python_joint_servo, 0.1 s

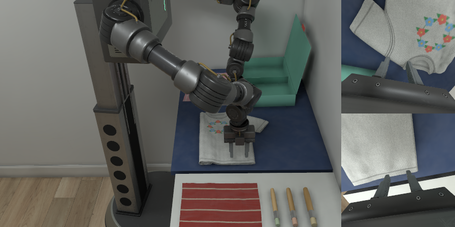R joints 70 28 -110 93 -61 -19 53, 454 -218 46, 0 0 -100, 99 16 0, 44. L joints 75 6 -123 95 -56 -18 97, 407 80 46, 0 0 -100, -99 -17 0, 45. Torso joints 870. Base. Camera 579 -1413 1093, -25 78 -57, 97 24 -9
right.servo_j([1.217, 0.493, -1.925, 1.620, -1.056, -0.330, 0.929])
right.gripper.move(0.044)
left.servo_j([1.307, 0.109, -2.149, 1.652, -0.979, -0.307, 1.694])
left.gripper.move(0.045)
torso.move(0.870)
base.move(0.000, 0.000, 0.000)

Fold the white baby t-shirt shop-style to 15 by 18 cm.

right.servo_j([1.187, 0.483, -1.931, 1.579, -1.025, -0.340, 0.898])
left.servo_j([1.275, 0.103, -2.159, 1.617, -0.958, -0.321, 1.669])
